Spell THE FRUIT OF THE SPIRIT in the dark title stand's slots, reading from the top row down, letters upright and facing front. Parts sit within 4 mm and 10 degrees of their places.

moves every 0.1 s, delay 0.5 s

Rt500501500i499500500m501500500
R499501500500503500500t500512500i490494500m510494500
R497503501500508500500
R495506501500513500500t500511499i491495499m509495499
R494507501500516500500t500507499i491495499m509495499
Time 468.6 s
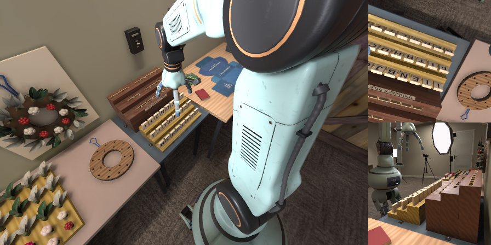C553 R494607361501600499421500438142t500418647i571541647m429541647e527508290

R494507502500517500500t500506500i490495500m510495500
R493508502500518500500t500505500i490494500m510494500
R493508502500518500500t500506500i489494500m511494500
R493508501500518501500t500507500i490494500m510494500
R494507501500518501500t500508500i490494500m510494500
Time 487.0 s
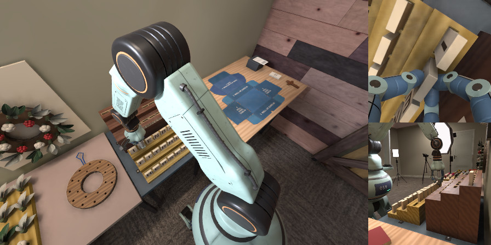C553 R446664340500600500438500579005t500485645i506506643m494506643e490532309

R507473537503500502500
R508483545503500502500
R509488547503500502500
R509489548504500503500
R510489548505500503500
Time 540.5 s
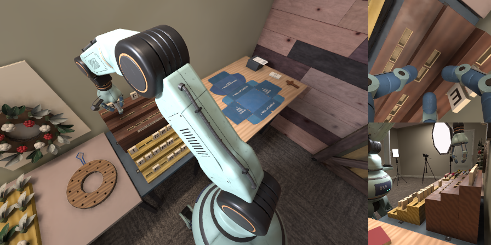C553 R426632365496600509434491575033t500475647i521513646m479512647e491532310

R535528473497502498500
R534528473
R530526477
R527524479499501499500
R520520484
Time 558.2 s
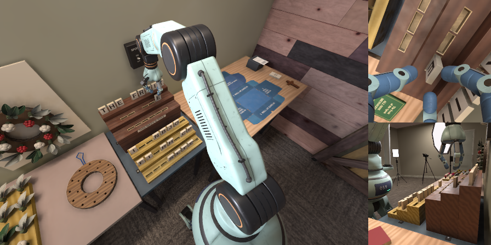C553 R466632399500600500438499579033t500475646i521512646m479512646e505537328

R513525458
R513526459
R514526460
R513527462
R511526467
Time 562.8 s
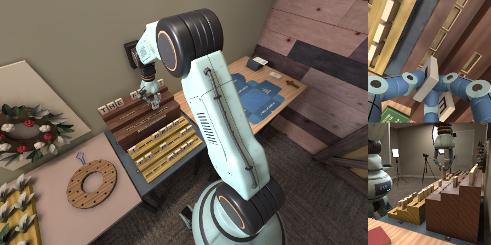C553 R461636391500600499438501579005t500486645i505507642m494506643e502537326

hold
R500500499501499500500
R498502500502494499500t501527483i480479477m515479485
R497504499502488497500
R498505499501491497500
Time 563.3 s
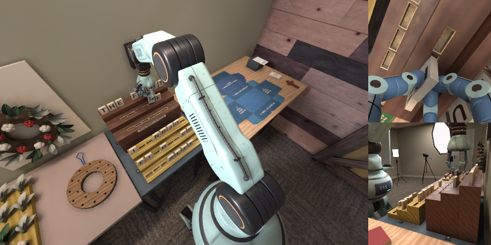C553 R455639401500600500438500579005t500485645i504507642m493505643e499547332

R499505500
R500505500
R501505500t501528482m514479486
R501506500
R500508499
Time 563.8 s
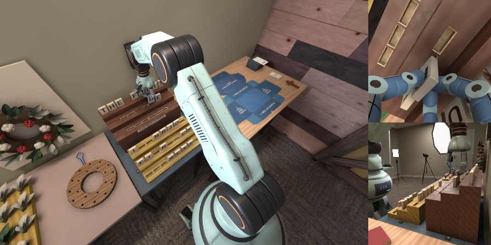C553 R454640401502600502430500571005t500485645i503507642m492505644e497547332

R500507500
R500505500
Rt501528482i482478477m513479486
hold
hold
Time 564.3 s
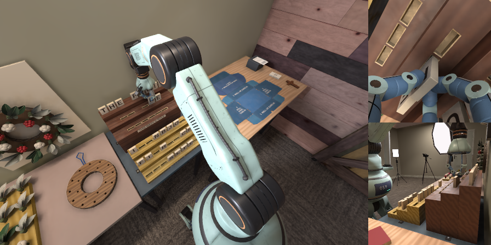C553 R455643401503600502429500571005t500485646i503506642m492505644e497548332

Rt500518490i486488487m510490493
Rt500503499i498497498m502498499
Rt500498500i501501500m499501500
R500501500t500496500i503501500m497502500
Rt500496500i503502500m496502500
Ri503501500
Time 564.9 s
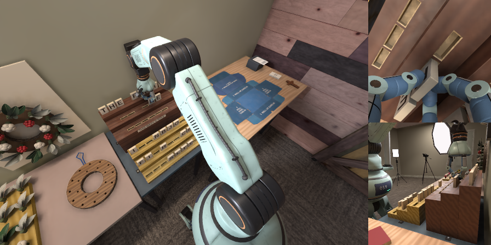C553 R455645401503600502429500571005t500485646i503507642m492505644e497549333

hold
Ri507501502m495502501
R500495500t500496501i511503504m492504502
R499482501i512503504m492504502
R501471499
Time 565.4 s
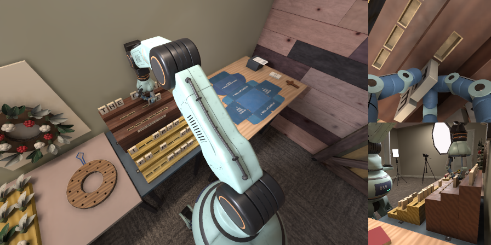C553 R455645401503600502429501571014t500480646i507509642m488507644e497549333

R505466492t500498500i505502501m497502501
R513474483
R523490472i502501500m499501500
R529508465500501500500
R530518463m499500500
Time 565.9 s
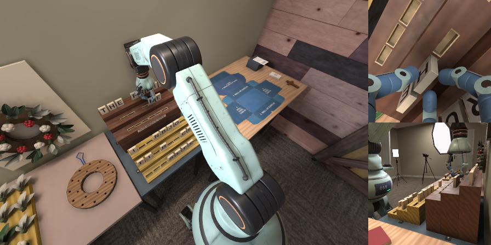C553 R455638401503600502429500571029t500476647i518512646m480511646e498546331

R530524464499502500500
R529526466499503501500
R529526466499503501500
R530526466499503500500
R529526466498503500500
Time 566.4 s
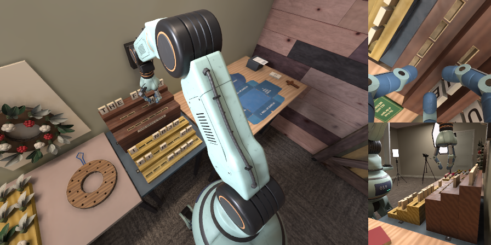C553 R467636386502600503430499571033t500475647i521513646m479513646e506530320

R528526466498503500500
R529527466499503500500
R529528466
R528528468499502500500
R524527472499502500500
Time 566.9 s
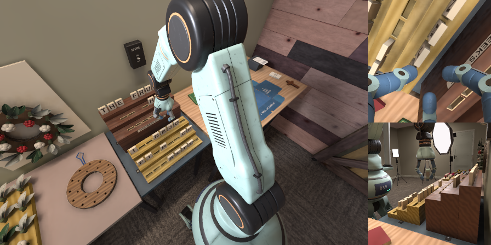C553 R483650366501600501434500575034t500475647i521513646m479512646e511523315

R519525477500501500500
R514523484
R509517490
R504508495
hold
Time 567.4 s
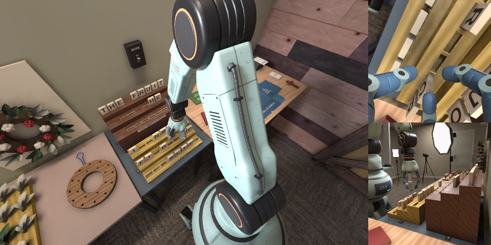C553 R499667347500600500438500578034t500475647i521513646m479512646e513523316

R500500500
hold
R500504500
R499512500
R499518500
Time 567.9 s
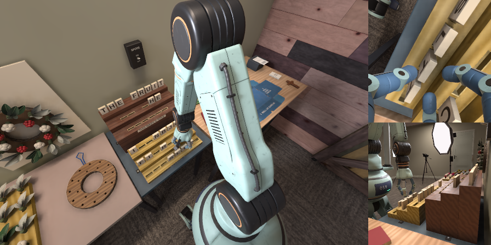C553 R502672343500600500438500578034t500475647i521513646m479512646e512526320

R500519500
R500515500
R500508500
hold
hold
Rt500510500i493495500m508496500
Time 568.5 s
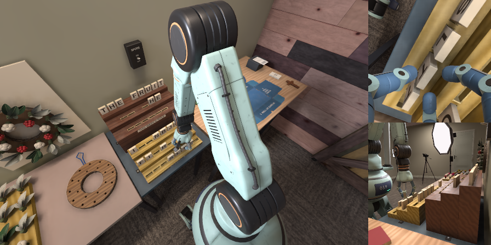C553 R502678343500600500438500578034t500475647i521513646m479512646e509532325

Rt500512500i491494500m510494500
Rt500512500i490494500m511494500
Ri496498500m505497500
Rt500500499i495497500m500500499
Rt500510495i490493494m511493493
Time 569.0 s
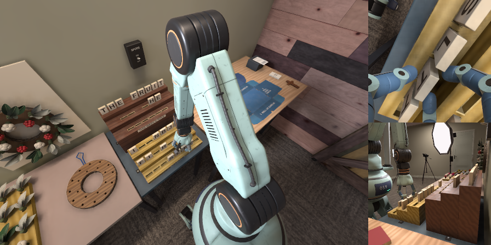C553 R502681343500600500438500578031t500476647i521512646m479512647e508533326

R500497500t500520489i478486485m523486484
R500487500t500529482i470481474m532480474
R498477502t500531480i471480474m529480475
R493469506t500530479i476481477m524480477
R485464511i477480478m523479478
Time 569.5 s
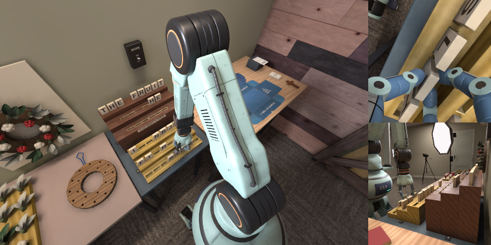C553 R502681343500600500438500578014t500484647i512508647m487508647e508533326

R476464518t500529481m522479478
R469466523i477479478m522478478
R466467525
R466469526
R465470526t500529480i478479478m521477479
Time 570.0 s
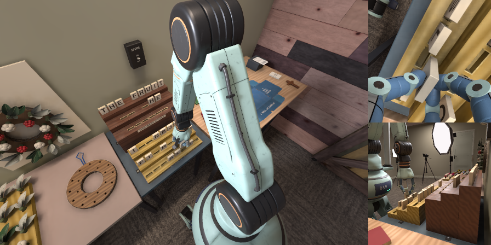C553 R497666346500600501438500578005t500487646i506507644m495508643e512524317

R466471526500500501500
R466471526
R465471527t500530480i479478479m520477479
R464475529
R464481532
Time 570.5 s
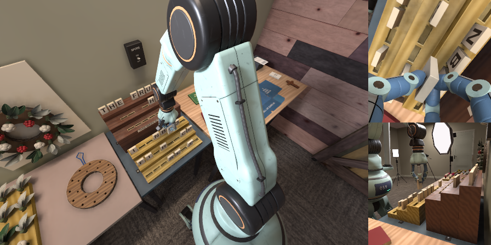C553 R481650359501600500438500578005t500487646i506507644m495507643e511521311

R464489536i480478479m519476480
R467498536
R472506534
R478511530t500530479i481478480m518476481
R484512523
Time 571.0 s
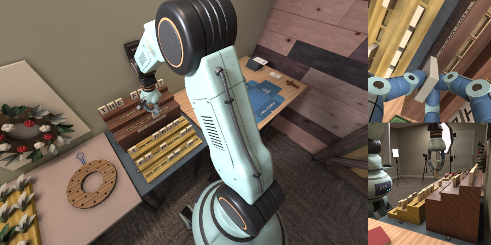C553 R461635376500600500438500578005t500487646i506507644m495507644e505527316

R491509515
R496504507t500531479i482478481m517476482
hold
R500500499i482477481m516475482
hold
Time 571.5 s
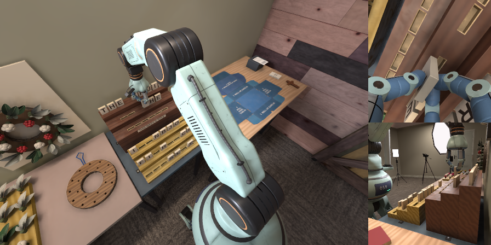C553 R448638393500600500438500578005t500486646i506507644m495507644e496544328

R500501500500501500500
R500502500500502499500t500531478i483477482m515475482
R500504500501502499500
R499505499i484477482m514474483
R500505499
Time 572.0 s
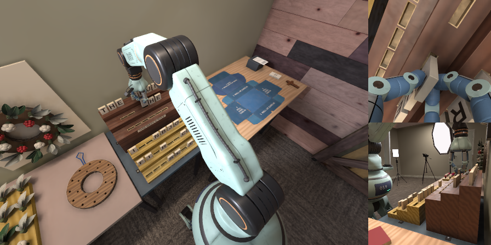C553 R446640394500600500438500578005t500486646i506507644m495507644e495546329

R501506500
R501506501i485477482m513474483
R500507500
R500506499
R500505499t500532477i486477483m512474484
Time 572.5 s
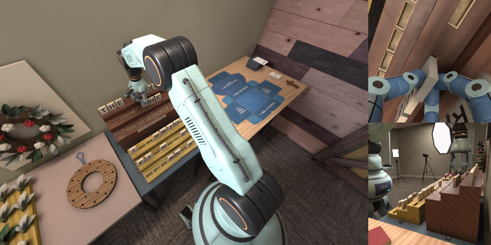C553 R446642394501600501440499580005t500486646i506506644m495506644e494546329

R501504500
hold
hold
R500500500500500500500t500533477i487476483m511475484
hold
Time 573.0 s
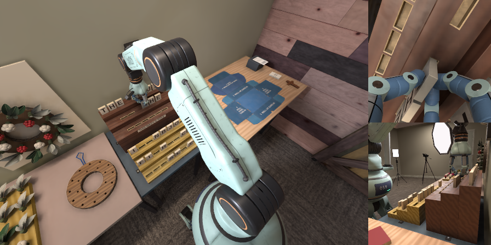C553 R446645394501600501440499580005t500486646i507506644m495506644e494547329

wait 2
Rt500526484i487482488m511482489
Rt500509496i496494497m504494497
Rt500499500i501500500m499500500
Rt500497500i503501500m497501500
Rt500495500i504502500m496502500
Rt500494499i509504501m489504501
Rt500494499i511504502m487504502
Rt500498500i508503502m491503502
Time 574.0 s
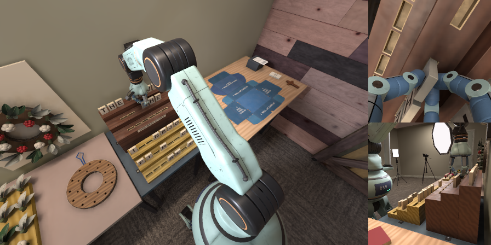C553 R446645394501600501440499580006t500485647i507507644m494507644e494548330

R500498500t500497500i507502501m493502501
R499487501
R499474500t500498500
R499467494499500499500
R499469485
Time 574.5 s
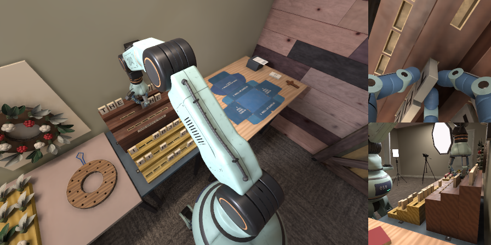C553 R446645394501600501440499580025t500477646i516511646m483511645e494548330

R500482470500500500500
R500497457
R500509452
R500517454
R500520455499500500500
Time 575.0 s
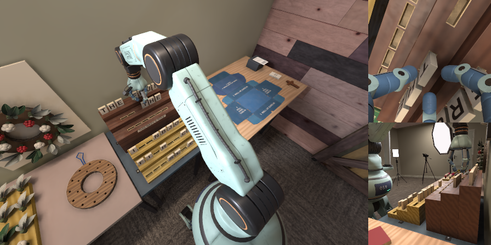C553 R446634393501600501440500580033t500475646i521512646m479512646e495542326

R500521454499499500500
R500522454
R500522455
R500522455499499501500
R501522455
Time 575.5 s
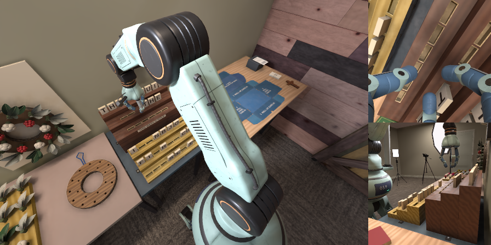C553 R446636369501600502440499580033t500475646i522512646m479512646e497529313

R501523455
R500523456
R501524461499500500500
R502524467
R503521476
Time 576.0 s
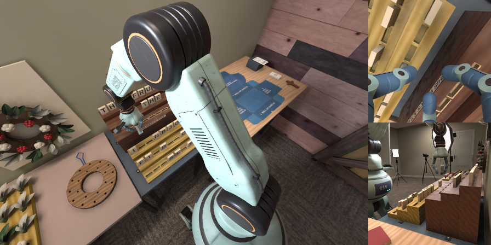C553 R446648344500600501438499579033t500475646i522512646m479512646e495525304

R503517485
R501510493
hold
hold
hold
